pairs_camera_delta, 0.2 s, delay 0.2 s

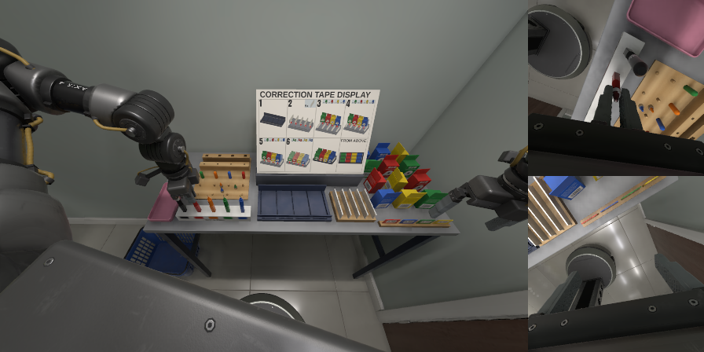R 478 102 422, 0 65 76, 96 21 -18, 110. L -232 68 566, 0 65 76, -20 -75 63, 12. Camera 597, 0 -65 -76

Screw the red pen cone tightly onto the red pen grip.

R: position x=+0 y=+0 z=+0 | L: position x=+0 y=+1 z=+0 rotation rx=-0.2 ry=+35.2 rz=+41.1 grip=-12
